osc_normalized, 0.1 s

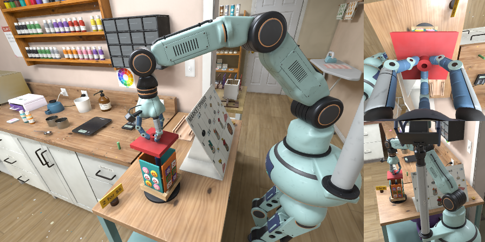R 522 294 268, 0 0 -100, 79 -61 -1, 24, tips 0 -20 146, 17 10 146, -17 10 146. Base. Camera 239 721 603, 33 -81 -49, -93 -35 -5

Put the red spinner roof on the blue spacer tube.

[0.000, 0.000, -0.015, 0.000, 0.000, 0.000, 0.87, 0.000, 0.000, 0.000, 0.000, 0.000, 0.000, 0.000, 0.000, 0.000, 0.000, 0.000, 0.000]
